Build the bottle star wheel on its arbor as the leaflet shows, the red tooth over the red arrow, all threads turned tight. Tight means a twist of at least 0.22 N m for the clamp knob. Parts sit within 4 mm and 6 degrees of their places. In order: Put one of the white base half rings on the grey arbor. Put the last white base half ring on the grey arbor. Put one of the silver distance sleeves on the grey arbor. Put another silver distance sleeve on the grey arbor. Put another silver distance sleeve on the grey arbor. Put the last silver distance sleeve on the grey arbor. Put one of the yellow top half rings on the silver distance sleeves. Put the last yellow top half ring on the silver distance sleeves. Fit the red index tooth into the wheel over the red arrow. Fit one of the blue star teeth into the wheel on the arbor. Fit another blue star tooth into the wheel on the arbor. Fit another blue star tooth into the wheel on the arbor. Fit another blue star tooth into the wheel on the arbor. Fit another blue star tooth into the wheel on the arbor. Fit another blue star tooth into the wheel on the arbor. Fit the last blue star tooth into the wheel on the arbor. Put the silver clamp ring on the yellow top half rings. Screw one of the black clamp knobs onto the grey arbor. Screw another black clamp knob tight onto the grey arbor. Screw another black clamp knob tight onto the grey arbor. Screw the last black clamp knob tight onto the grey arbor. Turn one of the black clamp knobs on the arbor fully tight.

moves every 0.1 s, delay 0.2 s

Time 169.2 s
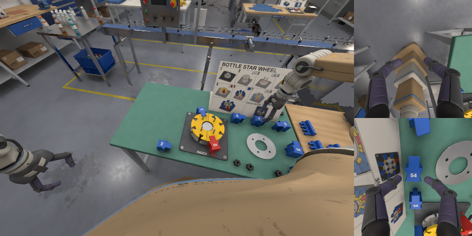C556 R619635350500600500475500403049t500467646i500533646e619540301 L395620267500600500528500596047t500532646i500468646e363530231 E483554

hold
hold
hold
R498498498
R498497498
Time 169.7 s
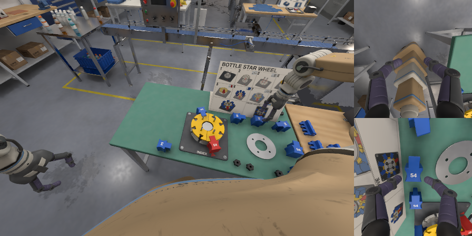C556 R619635350500600500475500403049t500467646i500533646e619540302 L396620267500600500528500596047t500532646i500468646e363530231 E483554

hold
R499498499
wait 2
R499506498
R499514497
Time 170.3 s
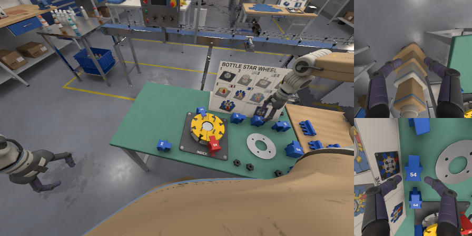C556 R619635349500600500475500403049t500467646i500533646e619539301 L396620267500600500528500596047t500532646i500468646e363530231 E483554

R500515498
R500513499
R499512498501500500500
R499510498t500506500i500495500
